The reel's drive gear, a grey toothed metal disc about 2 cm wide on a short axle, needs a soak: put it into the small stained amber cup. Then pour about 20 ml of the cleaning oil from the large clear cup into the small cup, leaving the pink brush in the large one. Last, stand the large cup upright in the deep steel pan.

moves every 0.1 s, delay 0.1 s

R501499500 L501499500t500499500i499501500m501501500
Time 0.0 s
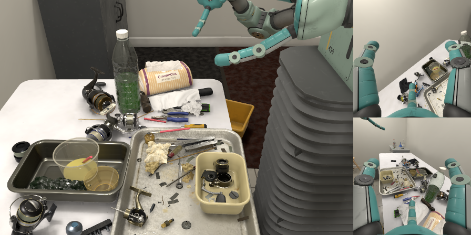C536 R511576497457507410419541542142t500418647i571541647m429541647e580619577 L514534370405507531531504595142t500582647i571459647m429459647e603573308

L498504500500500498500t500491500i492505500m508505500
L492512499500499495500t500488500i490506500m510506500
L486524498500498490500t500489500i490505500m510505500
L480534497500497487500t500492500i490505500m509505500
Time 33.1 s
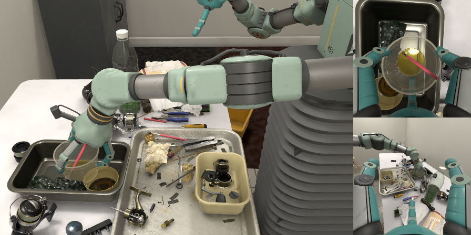C536 R511576498457507410419541542142t500418647i571541647m429541647e581619577 L434640405453588504457472586100t500560647i550472646m450472647e527571380

Lt499494500i489505500m511505499
Lt500498500i496502500m504502500
Lt500501500i501500500m499500500
L502499499t500502500i502499500m499499500
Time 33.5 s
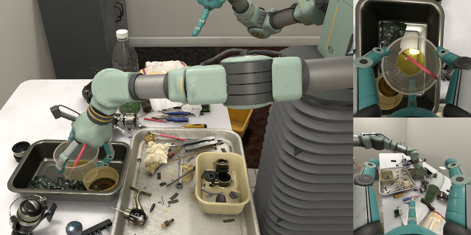C536 R511576498457507410419541542142t500418647i571541647m429541647e581619577 L433640405453588504457472586102t500560647i550471646m449472646e527571380

Lt500503500i503499500m498498500
Lt500504500i503498500m497498500
Lt500510500i510494500m491494500
Lt500508500
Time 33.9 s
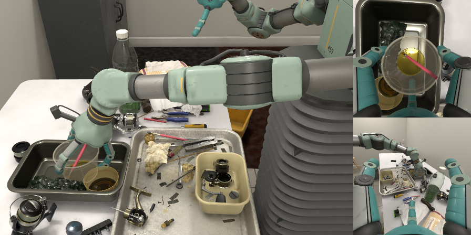C536 R511576498457507410419541542142t500418647i571541647m429541647e581619577 L433640405452588504457472586109t500565647i554470646m446470646e527571380

Lt500505500i506496500
hold
hold
hold
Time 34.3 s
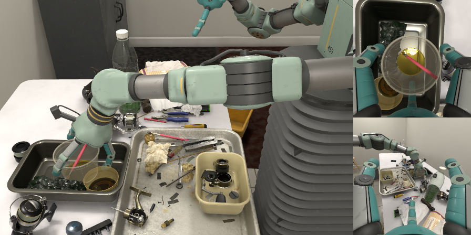C536 R511576498457507410419541542142t500418647i571541647m429541647e581619577 L433640405452588504457472586125t500571647i561465647m439465646e527571380

L502497499
L504487500499500501500
L507475500498499502500
L510461500497499503500
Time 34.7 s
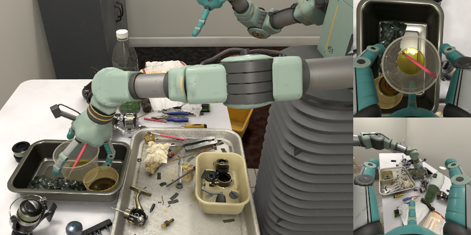C536 R511576498457507410419541542142t500418647i571541647m429541647e581619577 L434638405452588504457473586125t500571647i561465647m439465646e527571380

L512452500
L515446499499500502500
L519443499500500503500
L522445498501500504500
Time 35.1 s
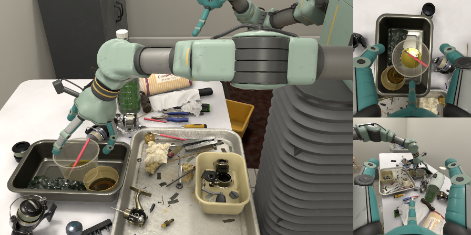C536 R511576498457507410419541542142t500418647i571541647m429541647e581619577 L437622405449586501457473586126t500571647i561465647m439465646e529559375

L524449499501500505500
L521458499500500505500
L517468499500500504500e513476489
L510481499500500503500
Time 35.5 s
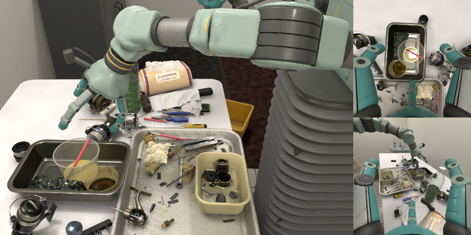C536 R511576497457507410419541542142t500418647i571541647m429541647e581619577 L445605405444583502459471586126t500571647i561465647m439465646e536545366

L506491499
hold
hold
hold
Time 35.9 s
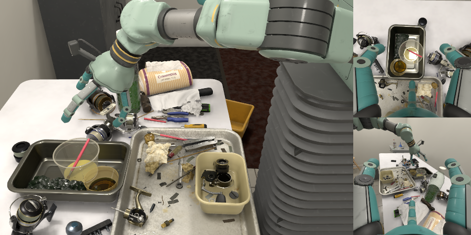C536 R511576497457507410419541542142t500418647i571541647m429541647e581619577 L446602405443582502460470586126t500571647i561465647m439465646e538541364

L501498499
hold
hold
hold
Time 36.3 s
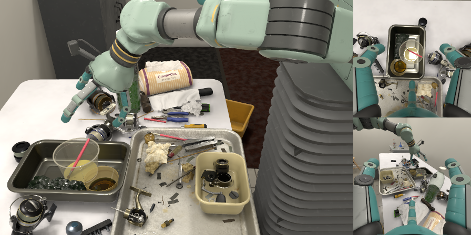C536 R511576497457507410419541542142t500418647i571541647m429541647e581619577 L446602405443582502460470586126t500571647i561465647m439465646e538541364

hold
hold
hold
hold
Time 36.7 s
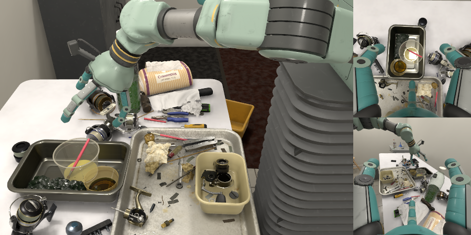C536 R511576497457507410419541542142t500418647i571541647m429541647e581619577 L446602405443582502460470586126t500571647i561465647m439465646e538541364

hold
hold
hold
hold
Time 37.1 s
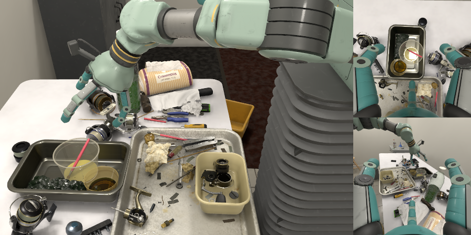C536 R511576497457507410419541542142t500418647i571541647m429541647e581619577 L446602405443582502460470586126t500571647i561465647m439465646e538541364

hold
hold
hold
hold
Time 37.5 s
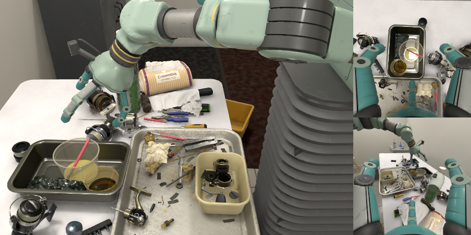C536 R511576497457507410419541542142t500418647i571541647m429541647e581619577 L446602405443582502460470586126t500571647i561465647m439465646e538541364

done
